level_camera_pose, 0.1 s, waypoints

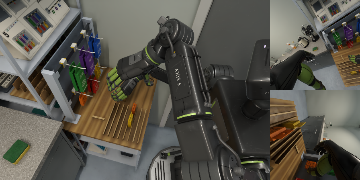R -70 875 613, -76 64 8, -18 -9 -98, 61, tips 15 9 125, 21 85 125, 4 85 125, -12 86 122, -28 88 109. L 2 462 370, 0 100 0, 100 0 -2, 96, tips 15 12 123, 21 -106 124, 4 -106 125, -13 -107 122, -28 -104 102. Base. Camera 1044, 3 80 59, 100 -4 0
R483719403424564508482491402061t500500500i500500500m500500500r500500500l500500500 L500615343500600500600500498096t500500500i500500500m500500500r500500500l500500500 B500500500

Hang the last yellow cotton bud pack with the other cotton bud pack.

R492721395427567512478493403061i500500499
